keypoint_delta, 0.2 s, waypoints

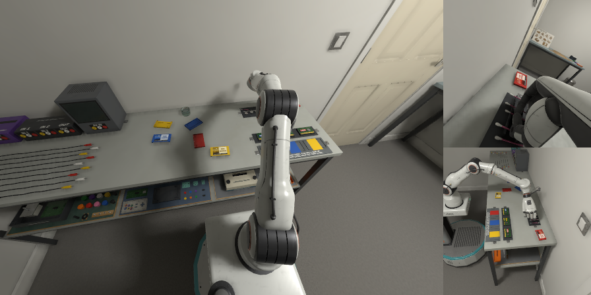R 318 623 835, 4 98 20, 99 -7 14, 0, tips 24 58 155, 27 74 156, 9 63 95, -15 59 85, -31 57 77. Base. Camera 636, 0 78 63, 100 0 0

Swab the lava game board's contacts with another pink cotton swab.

R499491500t500497500i500503500m500500501r500500500l501500500 B500500500
